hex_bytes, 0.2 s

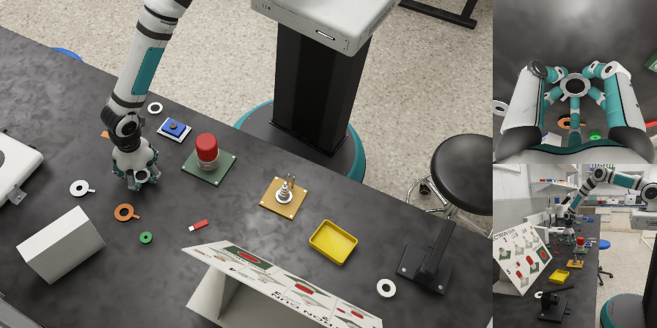R -305 1139 698, 0 100 0, 48 0 -88, 46, tips 0 -31 146, 31 -10 146, 18 26 146, -18 25 146, -29 -9 146. Base. Camera 1153, -1 84 54, 100 1 0

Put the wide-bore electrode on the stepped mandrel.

80280179A800800800CDB8008008007EE7FC8027F77EE7F78117EC7F88138037F7800800800
